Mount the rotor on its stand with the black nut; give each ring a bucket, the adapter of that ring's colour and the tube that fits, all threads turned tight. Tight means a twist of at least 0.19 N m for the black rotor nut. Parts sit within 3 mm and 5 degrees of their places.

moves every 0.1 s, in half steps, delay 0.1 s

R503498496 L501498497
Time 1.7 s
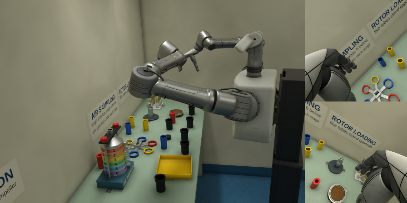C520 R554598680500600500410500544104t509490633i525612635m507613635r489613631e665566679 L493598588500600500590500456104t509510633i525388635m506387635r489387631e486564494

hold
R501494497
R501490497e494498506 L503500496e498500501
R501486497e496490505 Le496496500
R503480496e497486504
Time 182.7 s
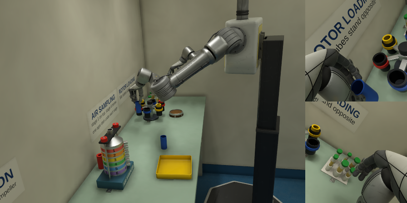C520 R538633758501600499405501530064t512511634i526591636m507591636r489543571e649567768 L466642665499600500569501428028t515471633i526427635m506427635r489454561e508592558

L559478568500496500500t500484496
L548494558500496500500t500484496
L532512537t500484496
L516520516t500484496
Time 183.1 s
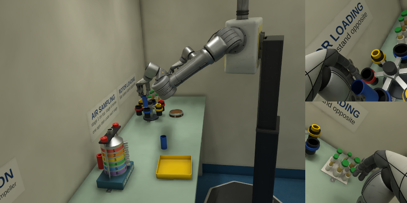C520 R538633758501600499405501530064t512511634i526591636m507591636r489543571e649567768 L477639679499600500571500430028t515472634i526427635m506427635r489454561e509594571

L505516502t500483496
Lt500483496
Lt500483496
Lt500484496
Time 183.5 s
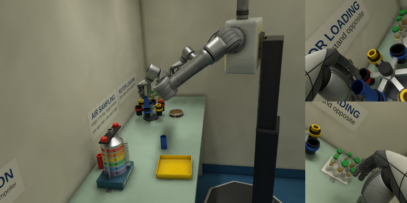C520 R538633758501600499405501530064t512511634i526591636m507591636r489543571e648567768 L478642680500600500571500430028t515472634i526427635m506427635r489454561e510597573

Lt500484496
L501500497t500484496
L500504496t500483496
L502510495t499484496
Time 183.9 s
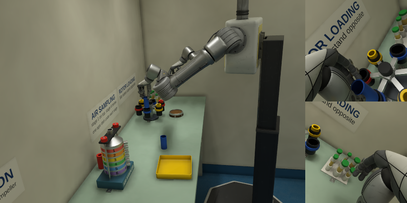C520 R538633758501600499405501530064t512511634i526591636m507591636r489543571e649567768 L478642680500600500571500430028t515472634i526427635m506427635r489454561e510597574

L502514495t499484495
L503520496t499483495
L503528496t499484495
L503536496t499484496e506510503
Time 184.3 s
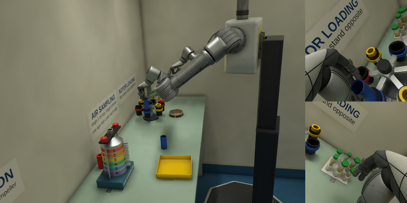C520 R538633758501600499405501530064t512511634i526591636m507591636r489543571e649567768 L478646680500600500571500430028t515472634i526427635m506427635r489454561e511598573

L503540496t499484496
L503540496503500501500t499484496
L504542495504500503500t499484496
L504534495t499484496
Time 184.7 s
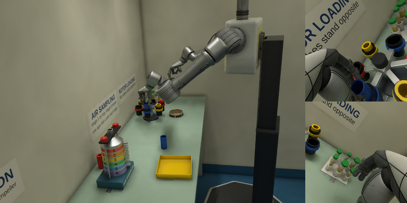C520 R538633758501600499405501530064t512511634i526591636m507591636r489543571e649567768 L478654679499600501571501430028t515472634i526427635m506427635r489454561e514601573

L504526495t499484496
L503512496503500501500t499484496
Lt499484496
Lt499484496
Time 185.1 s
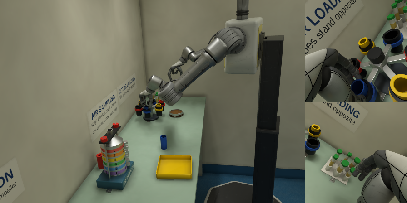C520 R538633758501600499405501530064t512511634i526591636m507591636r489543571e649567768 L479659679498600502571503430028t515472634i526427635m506427635r489454561e516604573

L501498497t498483496
Lt499488497i499506499m500506498
Lt500496499i500502499m500502499
L501496497t500501500i500499500m500499500
L501494497
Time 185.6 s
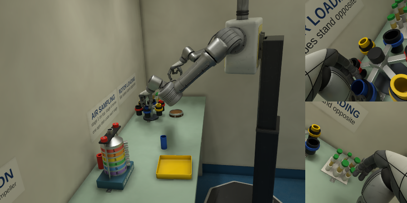C520 R538633758501600499405501530064t512511634i526591636m507591636r489543571e649567768 L479659679498600502571503430030t515473634i526427635m506427635r489454561e516604573

L501490497i500499500m500499500
L501476497t500501500i500499500m500499500
L502462492t500503500i500497500m500497500
L509456467t499507500i500493500m500493500r500501503
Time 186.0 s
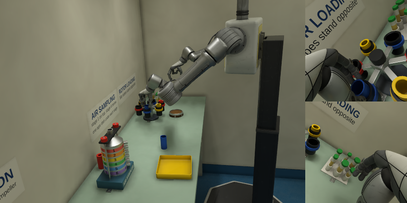C520 R538633758501600499405501530064t512511634i526591636m507591636r489543571e649567768 L479656679498600502571503430033t514474634i526425635m506425635r489454561e516604572

L516458438t499509500i500490500m500490500r500501506e488484442
L522474412t498509500i500490500m500490500r500501506e495488418
L526492396497502499500r500501506
L528508390r500501505
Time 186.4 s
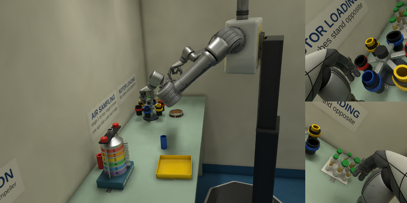C520 R538633758501600499405501530064t512511634i526591636m507591636r489543571e649567768 L482649666498600502571503430053t513484634i526414635m506414635r489455567e514601561

L528512390r500501504
L529516392
L529518392499502498500
L528518390
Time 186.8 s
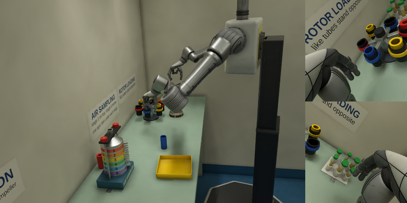C520 R538633758501600499405501530064t512511634i526591636m507591636r489543571e649567768 L488652644498600502570503429057t513486634i526413635m506412635r489456571e519601539

L528516390499502498500e533470403
L527516393
L527518393498502497500
L528516395
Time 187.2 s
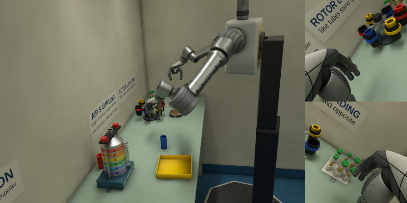C520 R538633757501600499405501530064t512511634i526591636m507591636r489543571e648567768 L493656622499600501570502428057t513486634i526413635m506412635r489456571e527596518

L528516395
L530518394
L528518395
L525520406499502498500
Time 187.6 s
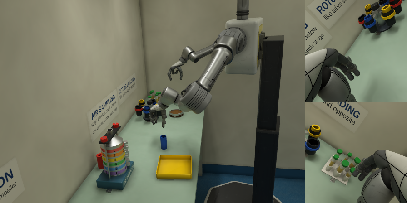C520 R538633757501600499405501530064t512511634i526591636m507591636r489543571e648567768 L499659600500600501569501428057t513486634i526413635m506412635r489456571e538587501

L519522420
L514524444
L509522467
L506514485
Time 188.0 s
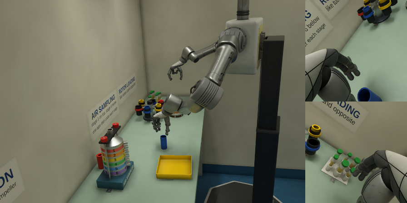C520 R538633757501600499405501530064t512511634i526591636m507591636r489543571e648567768 L502664585500600501569500427057t513486634i526413635m506412635r489456571e547580490

hold
hold
hold
hold
L503512501t500498500i500502500m500502500
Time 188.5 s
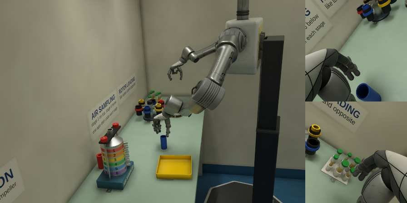C520 R538633757501600499405501530064t512511634i526591636m507591636r489543571e648567768 L503665584500600500569500427057t513486634i526413635m506412635r489456571e549580490

L501526502498500501500t501495500i500505500m500505500e500520512
L501530502t501491500i500509500m500508500e500522512
L502522499t502489500i500510500m500510500e500516509
Lt502489500i500511500m500511500e500508504
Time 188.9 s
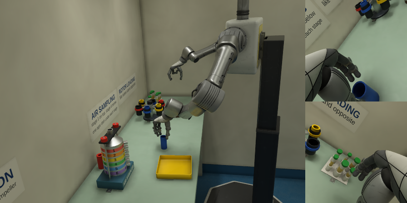C520 R538633757501600499405501530064t512511634i526591636m507591636r489543571e648567768 L502670585500600500569500427044t514479634i526419635m506419635r489456571e549583491

L502502499t500501500i499500500m500501500
Lt500496499i499502500m500503499r500500499
Lt501489497i499505499m500505498r500500497
Lt502481495i499510498m500510497
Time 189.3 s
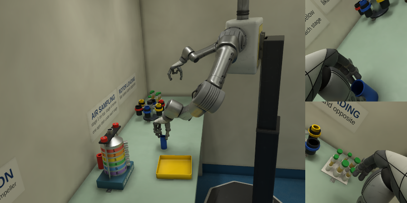C520 R538633757501600499405501530064t512511634i526591636m507591636r489543571e648567768 L502671585500600500569500427033t515474634i525425635m506425635r489456571e549584492

L503496501t501483496i499509498r500500497
L503482501t501484496i499509498r500500497
L501466506t501485497r500500497
L497456531t500490498i499507499m500505499r500500497
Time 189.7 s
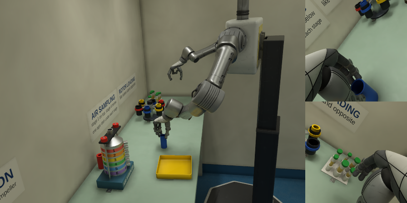C520 R538633757501600499405501530064t512511634i526591636m507591636r489543571e648567768 L503669585500600500569500427029t515471633i525426635m506427635r489456567e549583491

L495452560500502500500t500490498r500499497
L492454585t500489498i499506499r500499497
L492458596500504500500t500489497r500499497
L491462602t500489497
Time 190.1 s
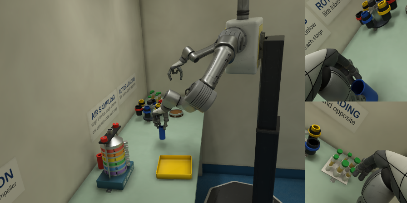C520 R538633757501600500405501530064t512511634i526591636m507591636r489543571e648567768 L501660598500600500568500427029t515472634i525426636m506427635r489455563e542584496

L492462603500504500500t500488497m500505498r500499498
L492462603500504500500t500488497e439532583
L493464602500504500500t500486497i499507498m500506498r500498499e441526586
L491464602501504502500t500489498i500506499m500504499e445524590
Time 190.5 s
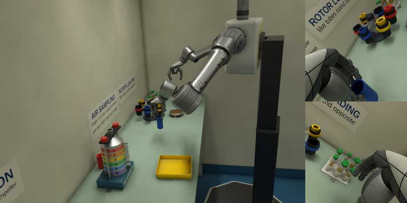C520 R538633757501600500405501530064t512511634i526591636m507591636r489543571e648567768 L499653620500600499566499425029t515472634i525426636m506427635r489454560e530592511

L491464602t500489498e448520596
L491464602500504500500t500489497e452516598
L491464602t500489497i499506498m500505498e456512601
L491464602503504501500t500489497i499507498e458506601
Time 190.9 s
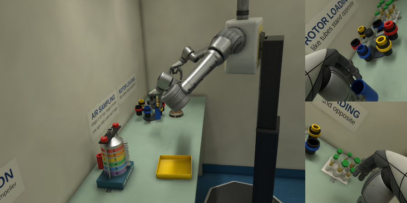C520 R538633758501600500405501530064t512511634i526591636m507591636r489543571e648567768 L497646641500600499564499423029t515472634i526426636m506427635r489453560e520596530

L491464602503504501500t500488497m500506498
L492462601t501485496i499508498m500506498
L492462601500504500500t501483496m500507498
L492464601t501484496i498509498
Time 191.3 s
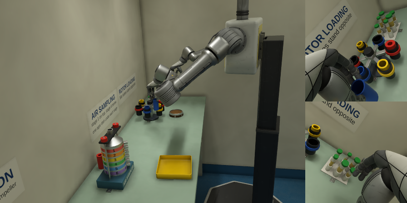C520 R538633758501600499405501530064t512511634i526591636m507591636r489543571e648567768 L495639663500600500562499422029t515472634i526426635m507427635r489453560e512596551

L490464600501504502500t501483496i498510498m500508498
L490464600t501483496
L490464600501504502500t501483495m500508497e488470601
L491464599t501483495e492466601
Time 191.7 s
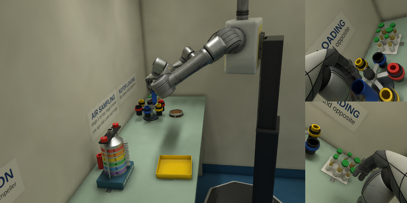C520 R538633758501600499405501530064t512511634i526591636m507591636r489543571e648567768 L492632684500600499560499420029t515472634i525426636m507427635r489453560e508593573

L491462599503504501500t501483495e497466600
L491470602503504501500t501483495e505468603
L490480600t501482495
L491506594501502502500t501482495
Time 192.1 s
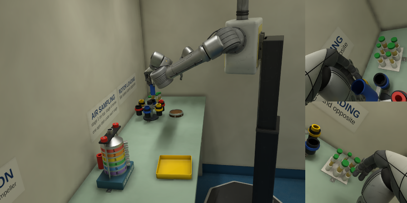C520 R538633758501600499405501530064t512511634i526591636m507591636r489543571e649567768 L490626706500600499558499418028t515472634i525427636m507427635r489453560e507586594

L492536583503504501500t501483495
L493558557t501483495
L495568528t501483495
L498558508t501483495
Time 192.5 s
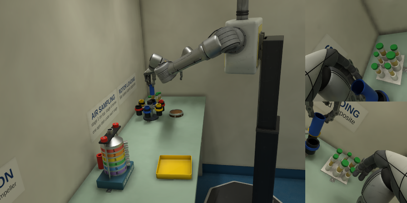C520 R538633758501600499405501530064t512511634i526591636m507591636r489543571e648567768 L489634722501600499556499417028t515472634i525427636m507427635r489453560e513584611

L499542498t501483495
L502520495t501483495
L502506495501502502500t500488498i499507498m500505499
Lt500488498
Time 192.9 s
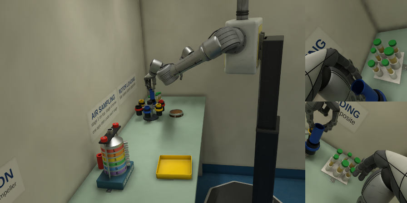C520 R538633758501600499405501530064t512511634i526591636m507591636r489543571e648567768 L488641723500600500556500417028t515472634i525427636m507427635r489453560e517588614

Lt500488497
Lt501487497m500505498
Lt501487497
Lt501488497
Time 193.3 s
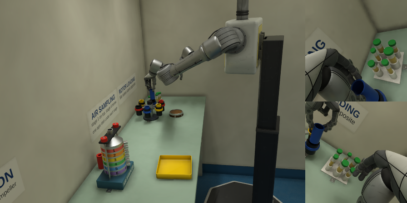C520 R538633758501600499405501530064t512511634i526591636m507591636r489543571e648567768 L488641723500600500555500417029t515472634i525427635m507427635r489453560e517588613

L502498495t501488497
Lt501488497
Lt501487497
Lt501487497
Lt501487497
L501500497t501487497
L502502495t501487497
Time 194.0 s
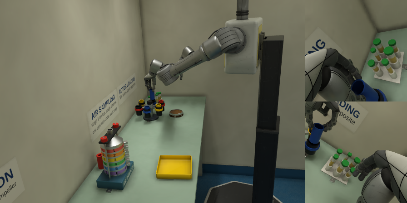C520 R538633758501600499405501530064t512511634i526591636m507591636r489543571e648567768 L488641723500600500555500417029t515472634i525427635m507427635r489453560e517588613

L502506495t501487497
L502510495t501487497
L502518495t501487497
L503524496t501487497
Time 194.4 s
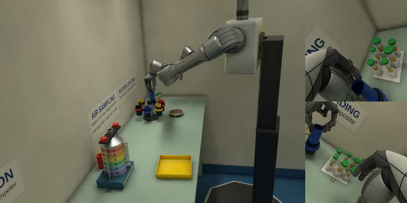C520 R538633758501600499405501530064t512511634i526591636m507591636r489543571e648567768 L488643722500600500555500417029t515472634i525427635m507427635r489453560e517589613

L501532497t501487497e510506510
L500536496t501487497e513508511
L502538495t501487497e517512509
L502542495503498501500t501487497e519516510
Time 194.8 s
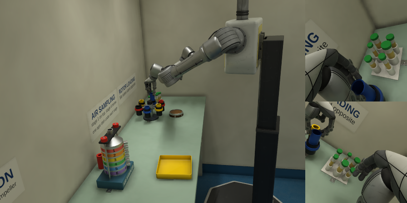C520 R538633758501600499405501530064t512511634i526591636m507591636r489543571e648567768 L488650722500600499555500417029t515472634i525427635m507427635r489453560e519591613

L503538496t501487497
L503530496503500501500t501487497
L503518496t501487497
Lt501487497
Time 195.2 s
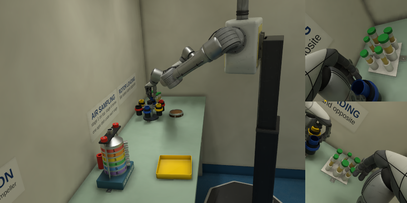C520 R538633758501600499405501530064t512511634i526591636m507591636r489543571e648567768 L488658722500600501556501417029t515472634i525427635m507427635r489453560e522594614

Lt501487497
Lt501487497
Lt501487497
Lt500494499i500503499m500503499
Lt500499500i500500501m500501500
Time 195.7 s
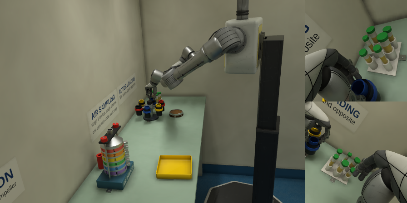C520 R538633758501600499405501530064t512511634i526591636m507591636r489543571e648567768 L488659722499600501556501417029t515472634i525427635m507427635r489453560e522595614

L501496497t500501500i500499500m500499500
L501492497
L500482496t500501500i500499500m500499500
L502466495i500498500m500499500
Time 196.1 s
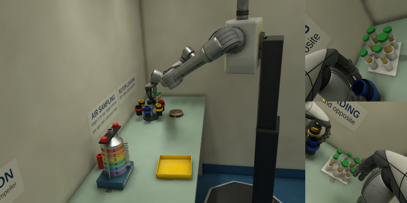C520 R538633758501600499405501530064t512511634i526591636m507591636r489543571e648567768 L488658722499600501556501417032t514474634i526425635m507426635r489453560e522594614

L497454479500496500500t499505500i500495500m500495500
L489448451501488502500t499507500i500492500m500491500r500502505
L480456419503478501500t498510500i500490500m500489500
L473470398503472501500t499508500i500492500m500491500r500501506e474518416
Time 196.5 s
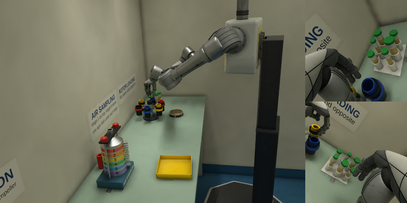C520 R538633758501600499405501530064t512511634i526591636m507591636r489543571e648567768 L487649716498600502560502420044t514480634i526419636m507419635r489454563e518594608

L471486388502468499500r500501506e480520412
L470494386502466499500r500501505
L470500386501466502500r500502504
L470502386501466502500r500501502
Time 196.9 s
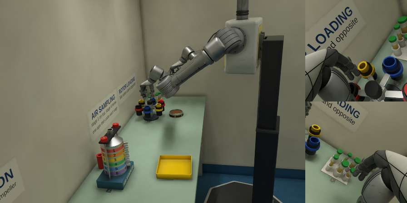C520 R538633758501600499405501530064t512511634i526591636m507591636r489543571e648567768 L480646694498600504577504436057t513486634i526413636m507412635r489456570e514599589

L469502384501466502500e503518420
L469500384500466500500e504512422
L468502385500468500500e508512424
L468502385503466501500e512512427
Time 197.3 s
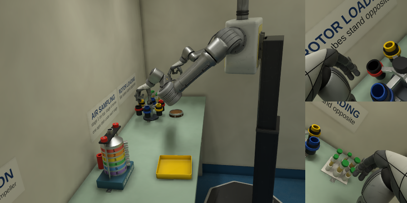C520 R538633758501600499405501530064t512511634i526591636m507591636r489543571e649567768 L474647671496600504590506456058t513486634i526413636m507412635r489457571e515603571

L466502386501466502500e513508429
L464500387501466502500e516504434
L462500388501466502500e515502437
L462502388501466502500e516500438
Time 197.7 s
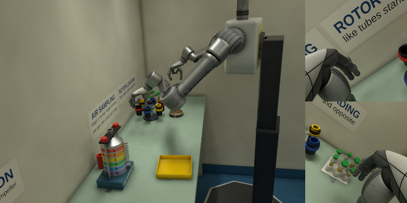C520 R538633758501600499405501530064t512511634i526591636m507591636r489543571e649567768 L466647648494600505598507479058t513486634i526413636m507412635r489457571e518605555

L461500389501466502500e516498443
L459500390501466502500e515496446
L459500390501468502500e514494451
L458500393503468501500e513492454
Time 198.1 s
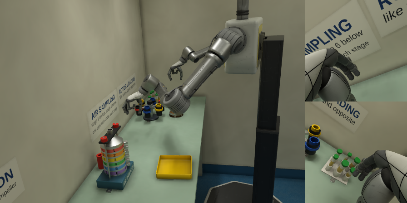C520 R538633758501600499405501530064t512511634i526591636m507591636r489543571e649567768 L458647625492600505600508503058t513486634i526413636m507412635r489457571e522605542

L456500394503466501500e511490459
L454502393501466502500e510490465
L452500394501466502500e507490468
L452498394501466502500e505490472
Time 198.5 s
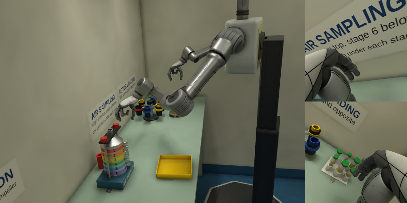C520 R538633758501600499405501530064t512511634i526591636m507591636r489543571e648567768 L448648603490599505596508527058t513486634i526413636m507412635r489457571e525603532

L451498397501468502500e502490478
L449500398501468502500e500488484
L448500396501466502500e498488488
L448498396502466503500e493486492
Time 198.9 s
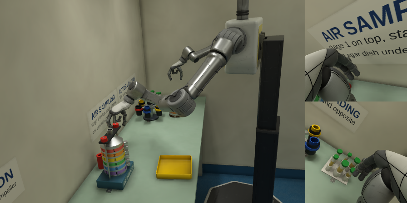C520 R538633757501600499405501530064t512511634i526591636m507591636r489543571e648567768 L437648582489599504587508549058t513486634i526413636m507412635r489457571e526601527

L449500398502466503500e491488496
L450500399501468502500e488488502
L451512401501468502500e485492511
L451528406501466502500e483496523
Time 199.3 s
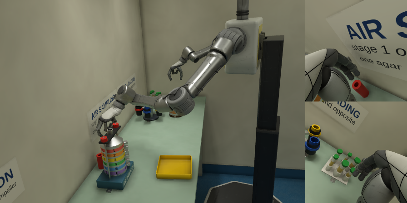C520 R538633757501600499405501530064t512511634i526591636m507591636r489543571e648567768 L426648561487599502573508568058t513486634i526413636m507412635r489457571e525598524

L459548420501468502500e483506535
L473564444499476503500e485514543
L487564468499484503500
L495550487499492503500
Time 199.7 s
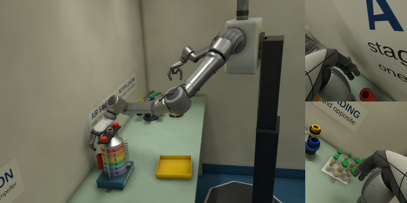C520 R538633757501600500405501530064t512511634i526591636m507591636r489543571e648567768 L418660546487599501558507581058t513486634i526412636m507412635r489457571e522598529

L499530498
L503512501
hold
hold
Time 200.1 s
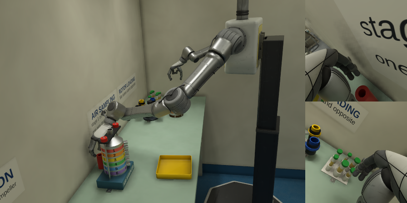C520 R538633757501600499405501530064t512511634i526591636m507591636r489543571e649567768 L418665545486599501556508582058t513486634i526412636m507412635r489457571e522601534

hold
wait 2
L502498503
hold
L504498503
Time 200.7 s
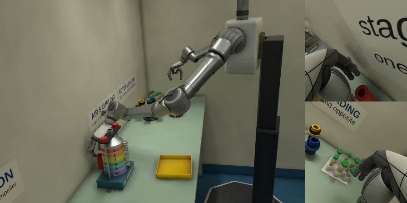C520 R538633757501600499405501530064t512511634i526591636m507591636r489543571e648567768 L418665545486599500556508582058t513486634i526412636m507412635r489457571e522601534

hold
hold
L501514497t500499500i500501500m500501500
L503528496t501495500i500505500m500505500
